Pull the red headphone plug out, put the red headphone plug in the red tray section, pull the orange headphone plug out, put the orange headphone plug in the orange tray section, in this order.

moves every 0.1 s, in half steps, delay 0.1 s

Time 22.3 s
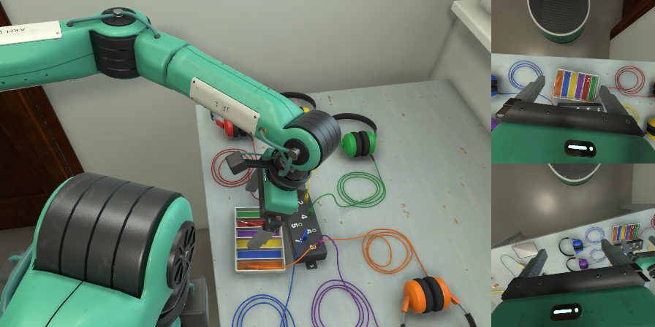C551 R476607277500600500492500600110e447564189 L498656345462593499498500600110e442599398

hold
hold
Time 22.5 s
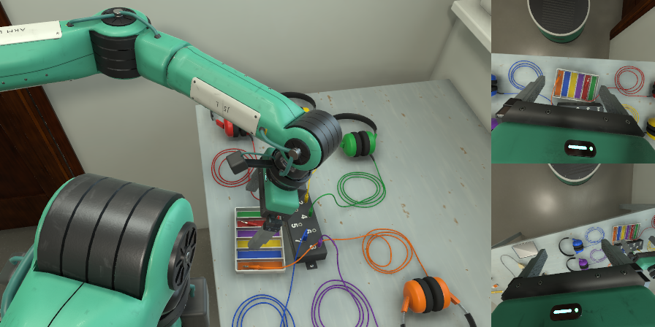C551 R476607277499600500492500600110e447564189 L498655345462593499498500600110e442599398

hold
hold
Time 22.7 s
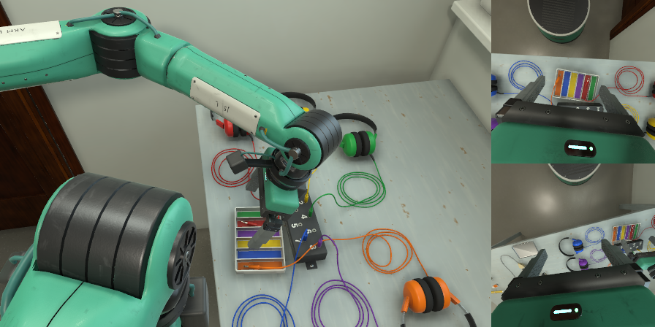C551 R476607277500600500492500600110e447564189 L498655345462593499498500600110e442599398

hold
hold
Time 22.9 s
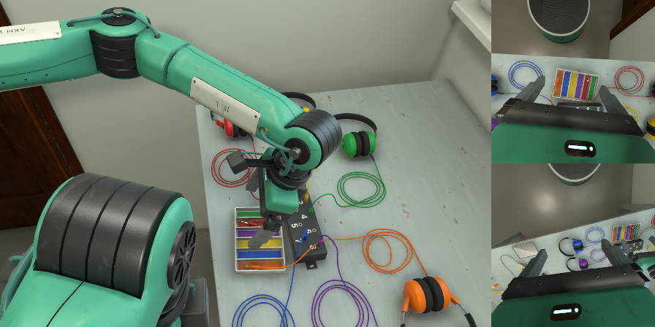C551 R476607277500600500492500600110e447564189 L498655345462593499498500600110e442599398

hold
hold
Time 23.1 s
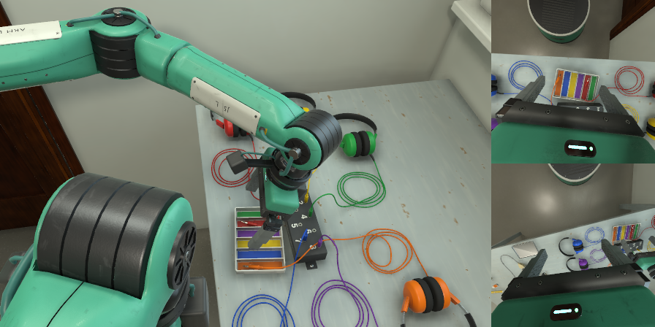C551 R476607277500600500492500600110e447564189 L498655345462593499498500600110e442599398

hold
hold
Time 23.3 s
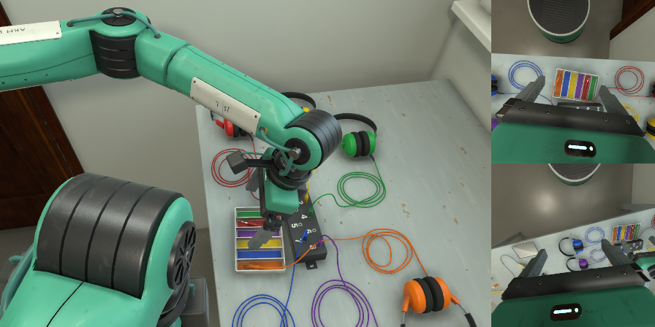C551 R476607277500600500492500600110e447564189 L498655345462593499498500600110e442599398

hold
hold
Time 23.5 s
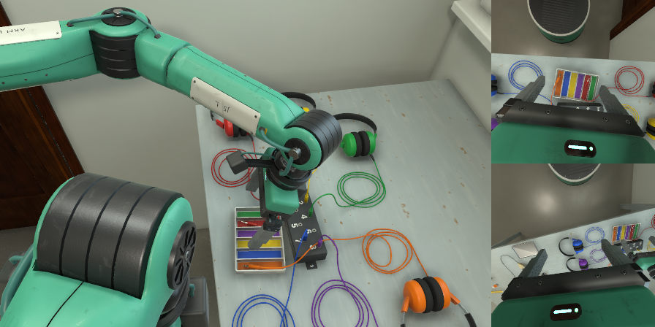C551 R476607277500600500492500600110e447564189 L498655345462593499498500600110e442599398

hold
hold
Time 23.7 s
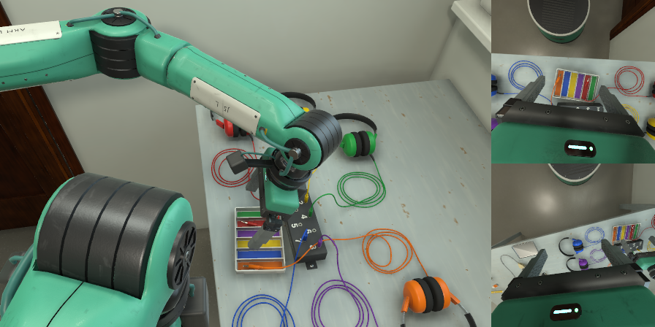C551 R476607277500600500492500600110e447564189 L498655345462593499498500600110e442599398

hold
hold
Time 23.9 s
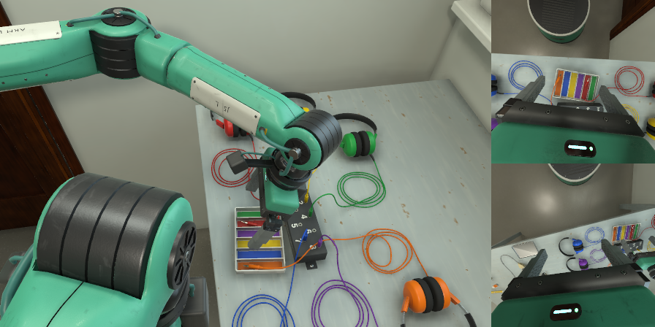C551 R476607277500600500492500600110e447564189 L498655345462593499498500600110e442599398

hold
hold
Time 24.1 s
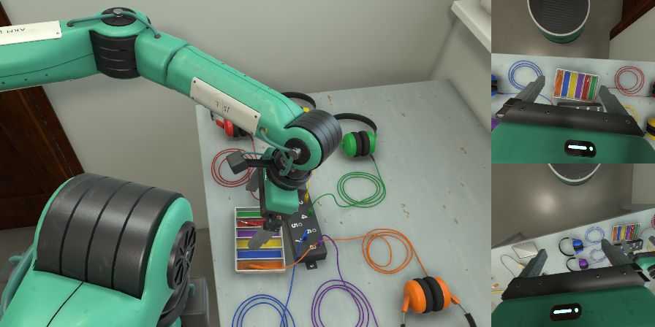C551 R476607277500600500492500600110e447564189 L498655345462593499498500600110e442599398

hold
hold
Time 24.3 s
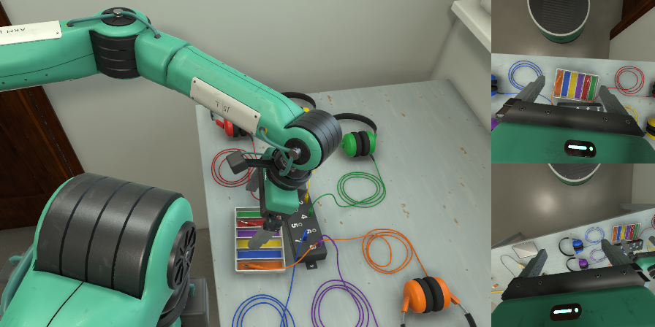C551 R476607277500600500492500600110e447564189 L498655345462593499498500600110e442599398

hold
hold
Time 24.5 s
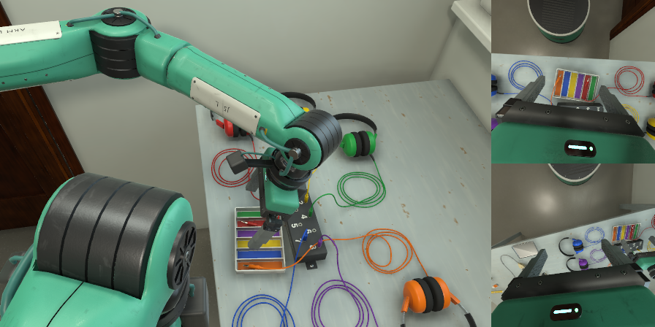C551 R476607277500600500492500600110e447564189 L498655345462593499498500600110e442599398

hold
hold
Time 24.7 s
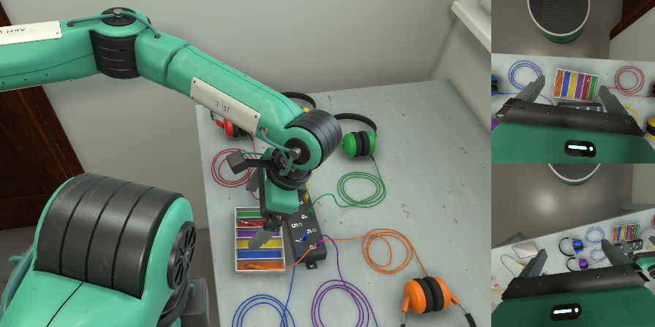C551 R476607277500600500492500600110e447564189 L498655345462593499498500600110e442599398

hold
hold
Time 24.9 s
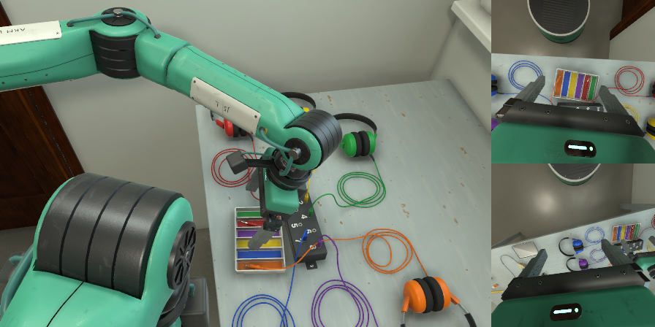C551 R476607277500600500492500600110e447564189 L498655345462593499498500600110e442599398

hold
hold
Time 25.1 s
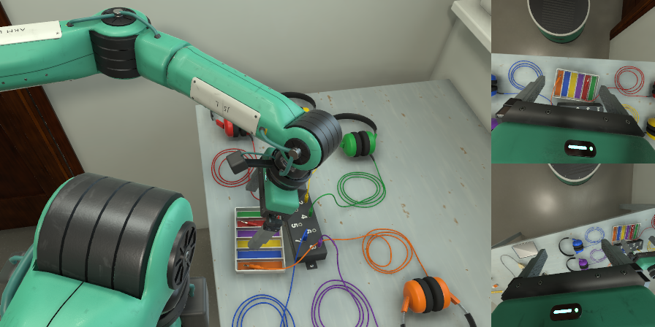C551 R476607277500600500492500600110e447564189 L498655345462593499498500600110e442599398

hold
hold
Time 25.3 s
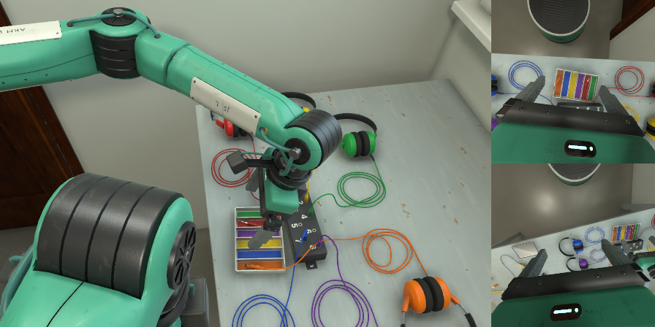C551 R476607277500600500492500600110e447564189 L498655345462593499498500600110e442599398

hold
hold
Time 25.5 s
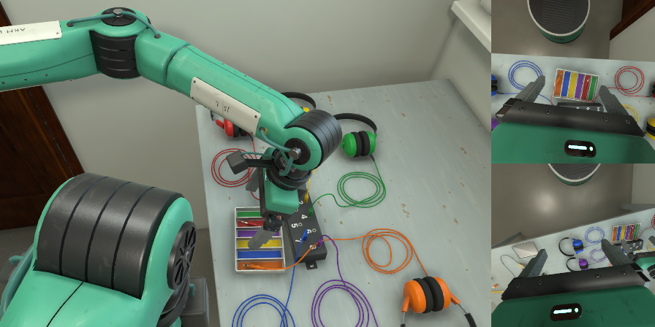C551 R476607277500600500492500600110e447564189 L498655345462593499498500600110e442599398

hold
hold
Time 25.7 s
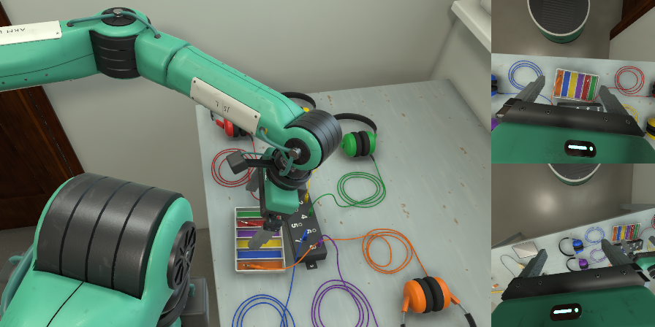C551 R476607277500600500492500600110e447564189 L498655345462593499498500600110e442599398

hold
hold
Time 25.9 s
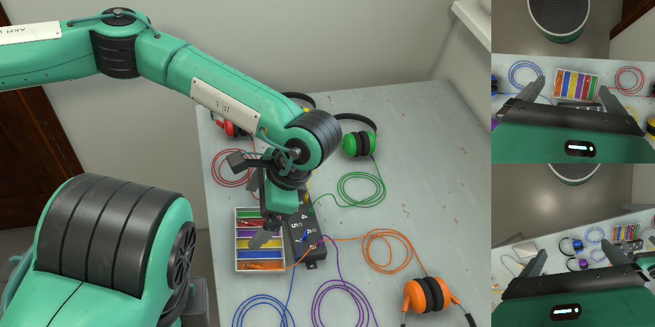C551 R476607277500600500492500600110e447564189 L498655345462593499498500600110e442599398

hold
hold
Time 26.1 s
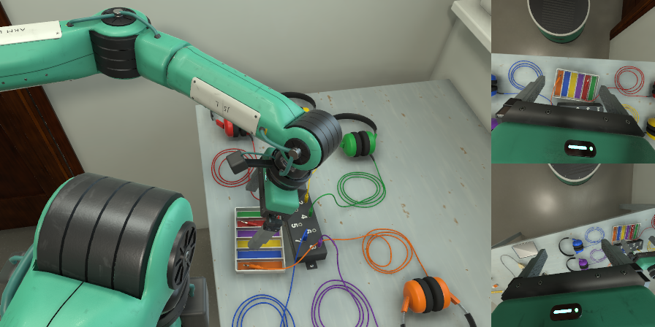C551 R476607277500600500492500600110e447564189 L498655345462593499498500600110e442599398

hold
hold
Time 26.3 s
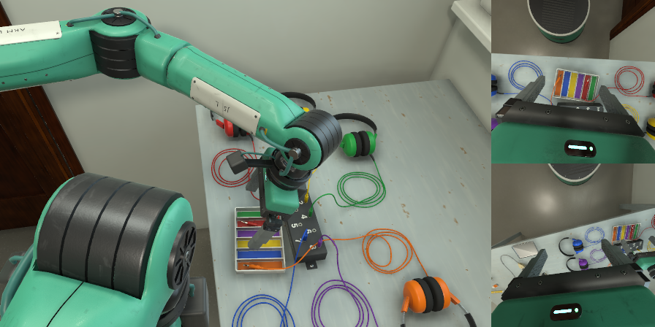C551 R476607277500600500492500600110e447564189 L498655345462593499498500600110e442599398

hold
hold
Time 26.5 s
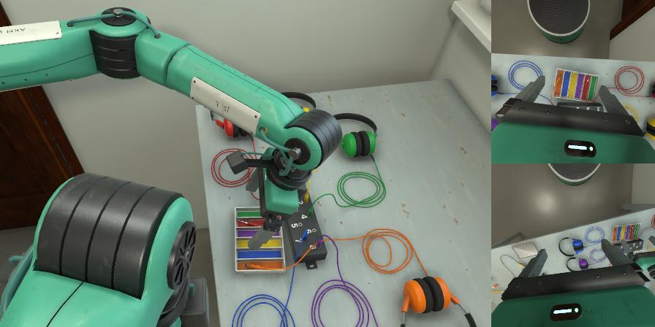C551 R476607277500600500492500600110e447564189 L498655345462593499498500600110e442599398

hold
hold
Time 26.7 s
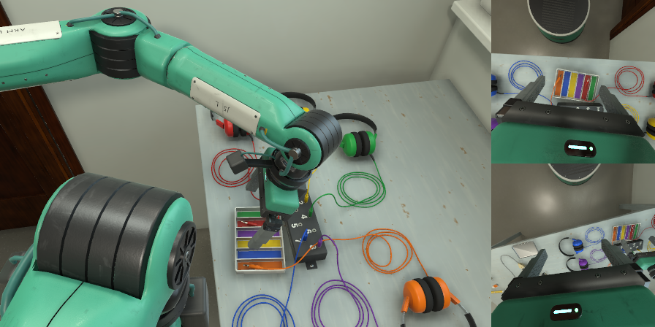C551 R476607277500600500492500600110e447564189 L498655345462593499498500600110e442599398

hold
hold
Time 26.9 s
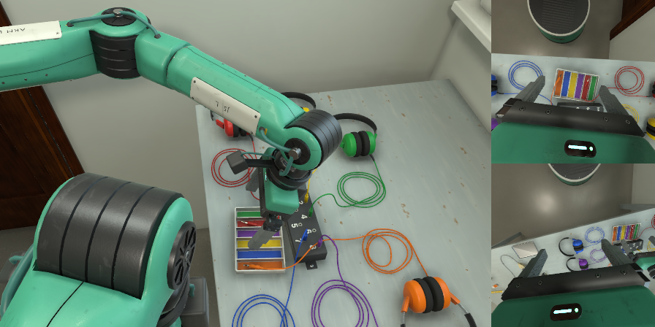C551 R476607277500600500492500600110e447564189 L498655345462593499498500600110e442599398

done
